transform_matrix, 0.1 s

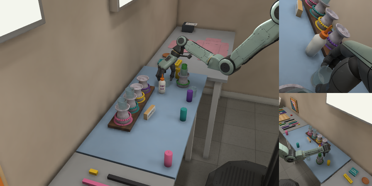R 665 -97 865, 0 0 -100, 63 78 0, 43, tips 19 23 149, 31 85 150, 8 87 150, -13 48 78. Base. Camera 151 1353 1699, 38 -77 -52, -90 -44 -1
matrix: -0.779 0.627 0.001 0.665 0.627 0.779 0.001 -0.097 0.000 0.001 -1.000 0.865; gripper: 0.043; thumb: 0.019 0.023 0.149; index: 0.031 0.085 0.150; middle: 0.008 0.087 0.150; ring: -0.013 0.048 0.078
base: 0.000 0.000 0.000

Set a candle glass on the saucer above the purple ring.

matrix: -0.779 0.627 0.003 0.666 0.627 0.779 0.002 -0.097 -0.001 0.003 -1.000 0.874; gripper: 0.028; thumb: 0.020 0.033 0.147; index: 0.030 0.083 0.149; middle: 0.008 0.081 0.149; ring: -0.013 0.048 0.074
